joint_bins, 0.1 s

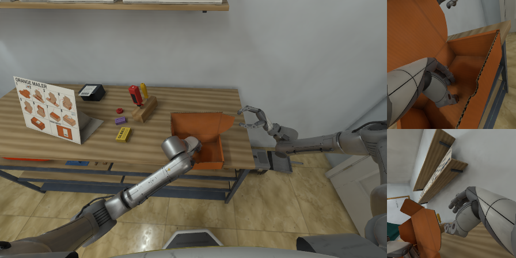R joints 52 60 -106 80 62 70 64, 626 -266 973, 8 98 -18, 79 5 61, 41, tips 15 26 133, 25 86 135, 6 81 135, -12 85 132. L joints 20 15 -52 105 8 -66 26, 534 -29 821, 5 -3 -100, -80 60 -6, 34, tips 14 -26 134, 25 -75 135, 7 -76 135, -11 -77 131. Torso joints 810. Base. Head -3 50. Camera 128 -6 1504, 64 -3 -77, -5 -100 0

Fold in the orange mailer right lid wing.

131 127 125 126 128 123 143 122 128 128 128 128 128 128 128 128 128 128 128 128 128 128 128 128 128 128 128 96 128 128 128 128 128 128 128 128 128 128 128 128 128 128 128 128 128 128
